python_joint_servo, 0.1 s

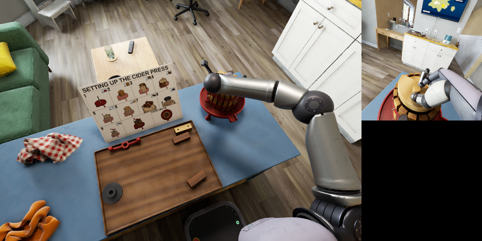R joints 113 17 52 71 71 85 -23, 662 -171 240, 56 -9 -82, -7 -100 6, 6, tips 14 26 104, 13 51 106, 6 38 52, -8 36 47. Torso joints 731. Base. Camera 208 200 850, 46 -18 -87, -36 -93 0
arm.servo_j([1.972, 0.304, 0.907, 1.238, 1.245, 1.485, -0.403])
arm.gripper.move(0.006)
arm.move_thumb(0.014, 0.026, 0.104)
arm.move_index(0.013, 0.051, 0.106)
arm.move_middle(0.006, 0.038, 0.052)
arm.move_ring(-0.008, 0.036, 0.047)
torso.move(0.731)
base.move(0.000, 0.000, 0.000)

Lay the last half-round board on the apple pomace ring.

arm.servo_j([1.961, 0.317, 0.895, 1.267, 1.227, 1.461, -0.396])
arm.gripper.move(0.000)
arm.move_thumb(0.015, 0.037, 0.101)
arm.move_index(0.014, 0.040, 0.102)
arm.move_ring(-0.008, 0.037, 0.047)
